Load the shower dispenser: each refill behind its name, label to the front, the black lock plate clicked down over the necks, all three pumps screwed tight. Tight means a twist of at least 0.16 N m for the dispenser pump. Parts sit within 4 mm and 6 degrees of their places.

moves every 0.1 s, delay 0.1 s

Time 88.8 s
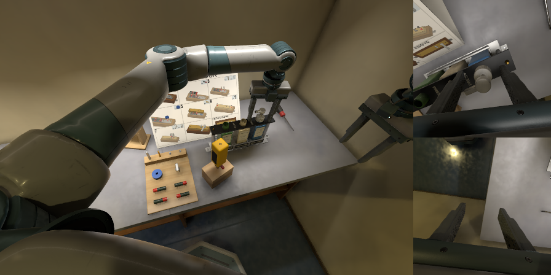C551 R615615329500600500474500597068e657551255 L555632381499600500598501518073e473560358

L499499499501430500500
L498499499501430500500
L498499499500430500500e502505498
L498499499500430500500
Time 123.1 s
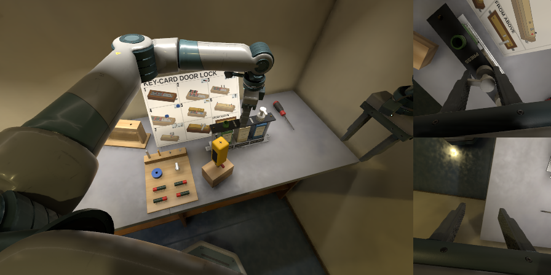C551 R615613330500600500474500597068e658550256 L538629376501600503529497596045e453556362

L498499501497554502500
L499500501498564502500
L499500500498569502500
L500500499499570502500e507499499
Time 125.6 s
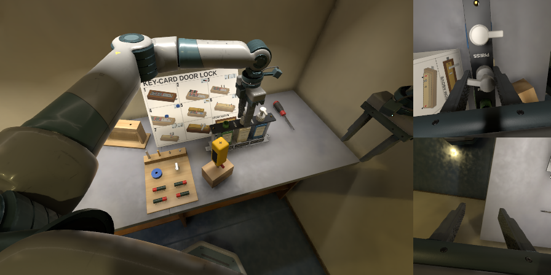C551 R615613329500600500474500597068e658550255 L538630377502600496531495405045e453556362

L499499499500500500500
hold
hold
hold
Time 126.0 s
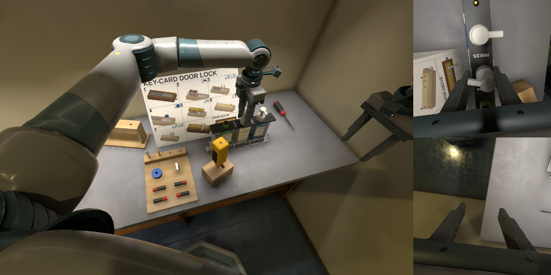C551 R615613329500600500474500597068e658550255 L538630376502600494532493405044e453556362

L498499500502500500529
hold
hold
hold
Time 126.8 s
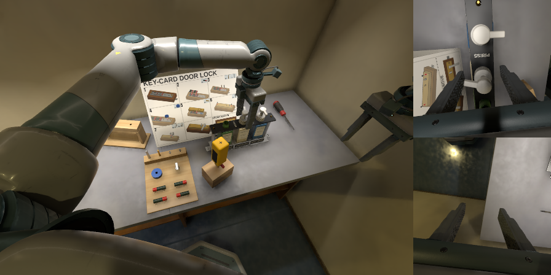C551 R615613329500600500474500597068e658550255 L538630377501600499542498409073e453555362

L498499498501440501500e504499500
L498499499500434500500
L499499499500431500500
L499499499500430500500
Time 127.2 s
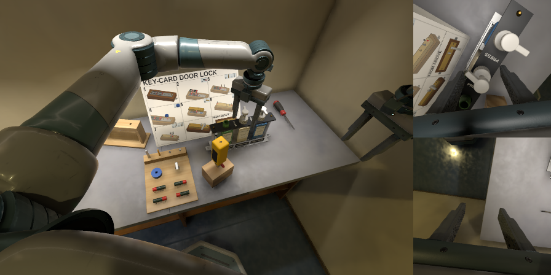C551 R615612330500600500474500597068e658550255 L538628376500600500591500458073e453554362

L499499499500430500500
L499499499500430500500e502503499
L498499500500430500500
L498499500500430500500e504499500
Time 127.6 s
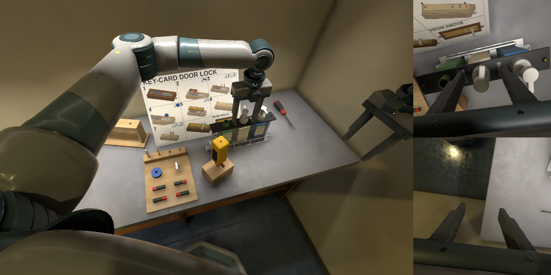C551 R615613330500600500474500597068e658550255 L538629376500600500592500538073e453556362

L498501499500430500500
L499499499500430500500
L499498499500430500500
L499498499500430500500
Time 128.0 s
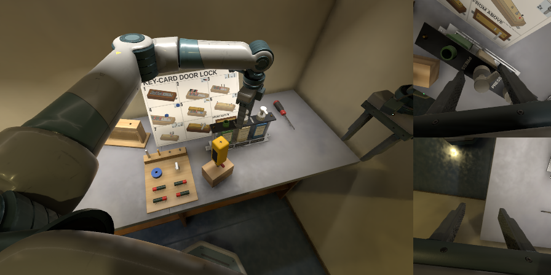C551 R615612330500600500474500597068e658550255 L538629376500600500534500594073e453556362

L498499499500430500500e504502499
L498499499500430500500
L499499499500430500500
L499501499500430500500e504503500
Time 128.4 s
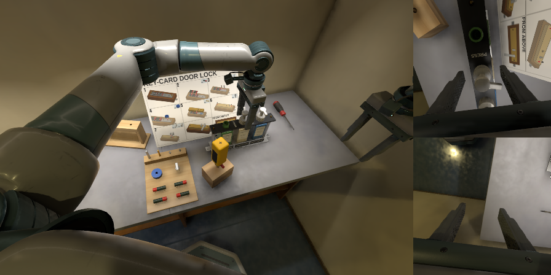C551 R615614330500600500474500597068e658551255 L537631376500600500454500589073e453559362

L499500499500430500500
L499499499500430500500
L499497499500430500500
L498498499500430500500e500505499
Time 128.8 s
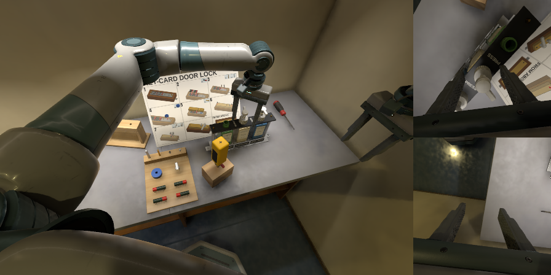C551 R615613329500600500474500597068e657550255 L538629376499600500403499526073e454558362

L498499499500430500500
L498499500500430499500e501503500
L499500499500430499500
L499500499500431500500
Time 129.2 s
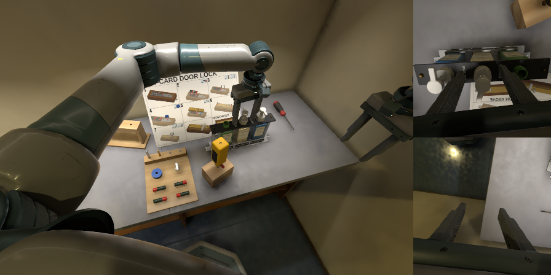C551 R615613329500600500474500597068e658550255 L537630376500600500416500446073e453560362

L499499499500431500500e501505499
L499499499500443500500
L499499499500464500500
hold
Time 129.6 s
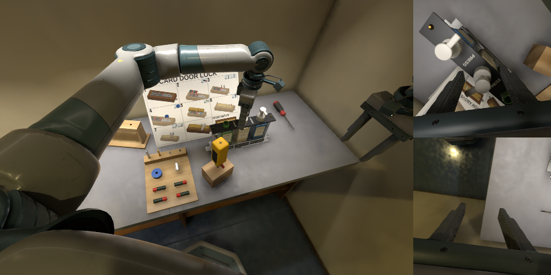C551 R615613330500600500474500597068e658550255 L538630376500600499474499403073e453561362

hold
L499499500500499499460
L499499500500500499460
L498499499500500500466
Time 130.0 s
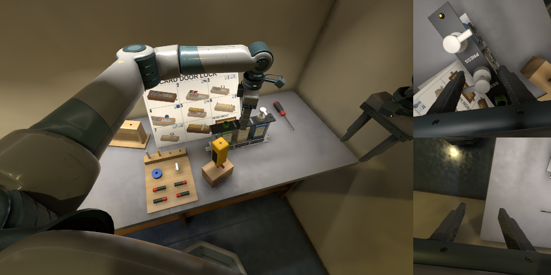C551 R615614329500600500474500597068e658551255 L538630377500600500483500402047e453562362

hold
hold
hold
L498499498502522499500
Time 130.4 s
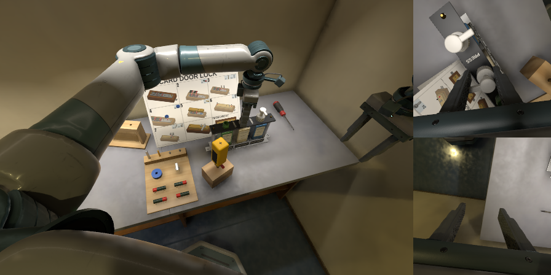C551 R615614329500600500474500597068e658550255 L537630376500600498483498402046e453562361

L498500498502543499500e500498500
L498500498502559499500
L497500499502564499500
L497500499502566499500e501495501
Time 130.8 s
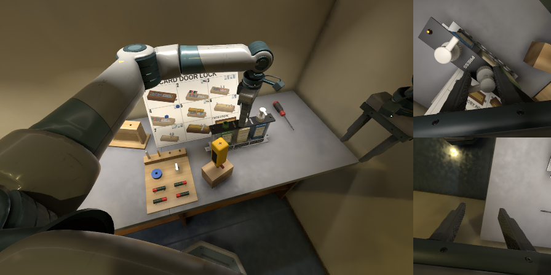C551 R615614329500600500474500597068e657551255 L538631376499600498439498420046e454561361

L496500500502567498500
L496500501502567498500
L495500502501566497500
L495500503501566497500e494499500
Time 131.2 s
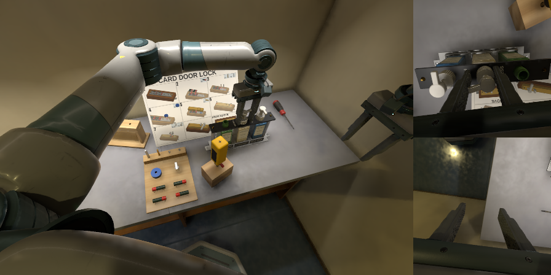C551 R615612330500600500474500597068e657550256 L538629376497600498401497486046e455558362

L496499502500566496500e493499500
L497499500500566497500e494499500
L497500500499566497500
L497500501498566498500
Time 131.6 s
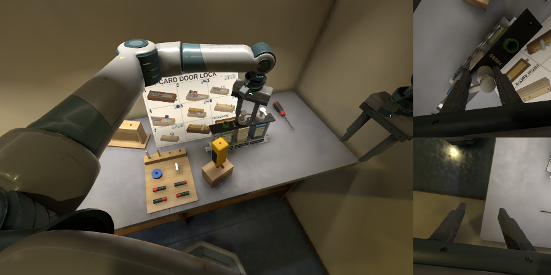C551 R615614330500600500474500597068e657551256 L538631376498600501419498559046e454559362

L498500502498566499500e498499500
L499500502498567499500
L500500503498564498500
L500500503497552499500
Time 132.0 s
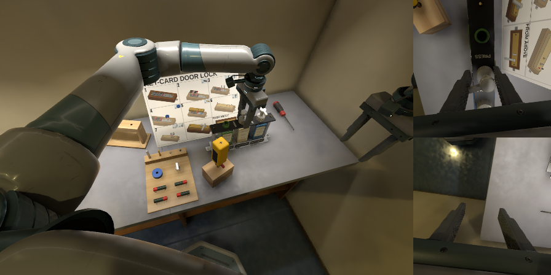C551 R615613330500600500474500597068e658551256 L537631376498600503483497599046e454558363

L499499502497538499500
L499499501497528500500e503499500
L499499501497524500500
L499499501497523500500
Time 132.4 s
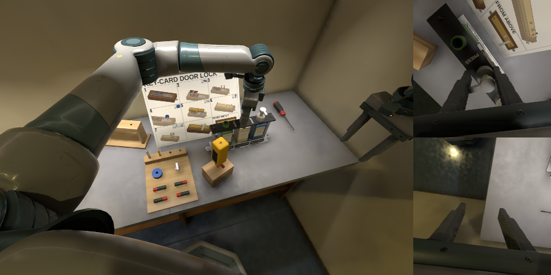C551 R615613330500600500474500597068e658551256 L538630376500600503528497596046e453557362

L499499501497525501500
L500499501497537501500
L500499500498550501500e507498500
L500500500498560501500
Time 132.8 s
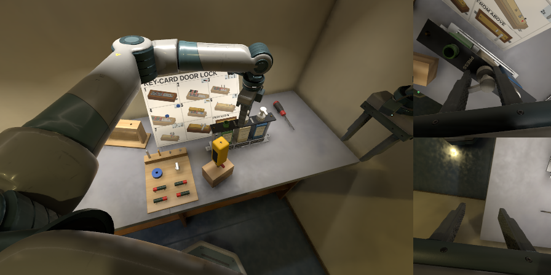C551 R616613330500600500474500597068e658550256 L537630377501600502559498580046e453557362

L501500500498563502500
L502500499499557502500
L502500498499548503500
L502499497499536503500
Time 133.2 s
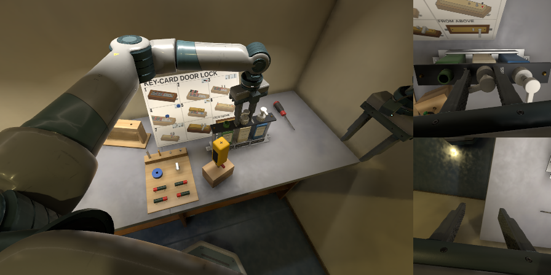C551 R616613330500600500474500597068e658550255 L537630377503600502597497525046e452557362

L502499496499527504500
L502499496500521504500
L502499497500516504500e512496499
L502499497500511503500
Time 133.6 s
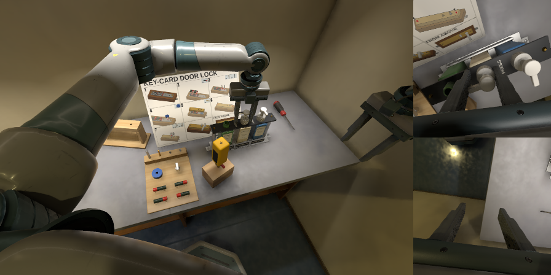C551 R616613329500600500474500597068e658550255 L537630377503600501600497495046e452557362

hold
L500499499500499500500
hold
hold
